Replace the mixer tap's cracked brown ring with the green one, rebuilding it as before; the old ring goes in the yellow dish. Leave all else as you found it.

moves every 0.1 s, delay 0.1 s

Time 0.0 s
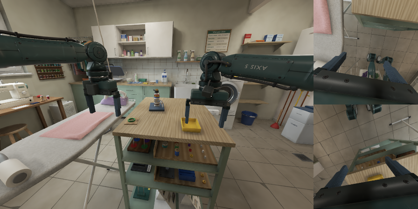C519 R545548336501600500403501525110e587504275 L449540343499600500597501475110e405493283 E515519

hold
R500499500 L500498500
R500495500e500495500 L500495500e500495500
R500489500e500489500 L500489500e500489500
R500484500e500483500 L500484500e500483500
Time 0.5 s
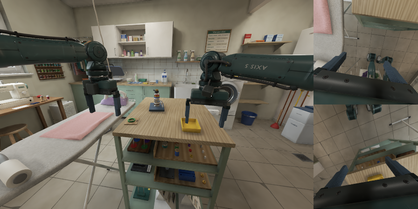C519 R545547336501600500403501525110e587504275 L449540343499600500597501475110e405493283 E515519

R500480500e500480500 L500480500e500480500
R500475500e499478500 L500476500e501478500
R500474500e499478500 L500474500e501478500
R500476500e499478500 L500475500e501478500
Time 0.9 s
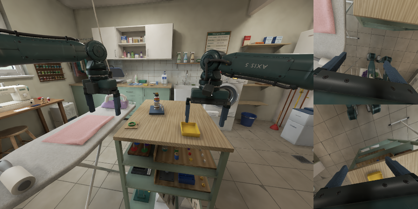C519 R545546336501600500403501525110e587504275 L449539343499600500597501475110e405493283 E515519

R500478500e499478500 L500478500e500479500
R500480500e500479500 L500481500e500479500
R500480500e500480500 L500481500e500479500
R500479500e500480500 L500479500e500479500
